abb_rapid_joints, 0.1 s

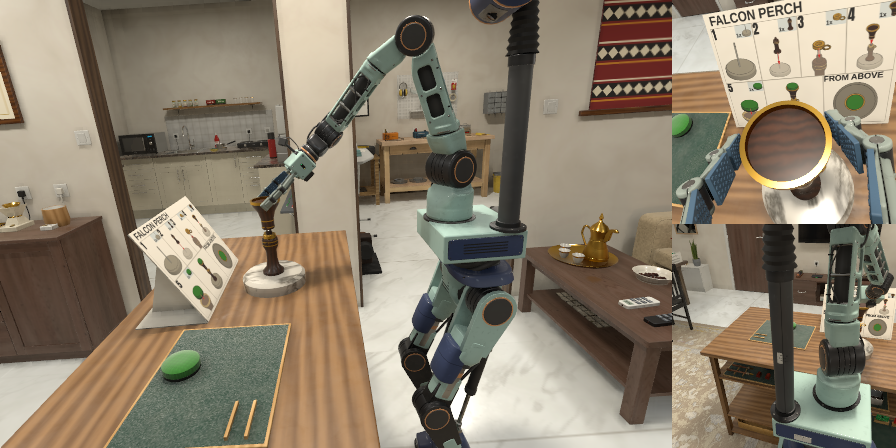R joints -24 14 -45 128 -81 -33 -118, 577 -52 275, 74 19 -64, 26 -97 1, 93. Torso joints 408. Camera 397 1028 525, -3 -95 -30, -100 5 -6
MoveAbsJ [-24.1,13.6,-45.3,128.1,-80.6,-33.2,-118.0], vmax, fine, tool0;
g_MoveTo 92.7;
Set_torso [408.1];

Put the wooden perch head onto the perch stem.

MoveAbsJ [-23.5,14.1,-45.4,125.8,-88.1,-34.3,-111.7], vmax, fine, tool0;
g_MoveTo 103.1;
